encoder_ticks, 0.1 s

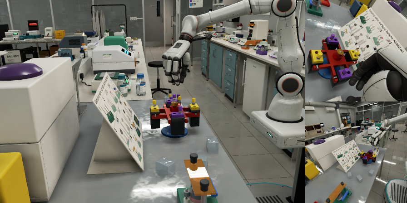R joints 24 4 103 19 73 -101, 575 -87 1049, 0 2 -100, 76 65 1, 24, tips 21 44 177, 34 89 178, 9 90 178, -14 57 93, -31 55 84. Torso joints 449. Base. Camera 839 1198 1374, -10 -94 -31, -99 11 -2
2327,2092,3218,2263,2879,903,24,21,44,177,34,89,178,9,90,178,-14,57,93,-31,55,84,449,0,0,2048

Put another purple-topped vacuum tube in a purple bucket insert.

2372,2160,3178,2265,2900,820,24,21,44,177,34,89,178,9,90,178,-14,57,93,-30,55,84,449,0,0,2048
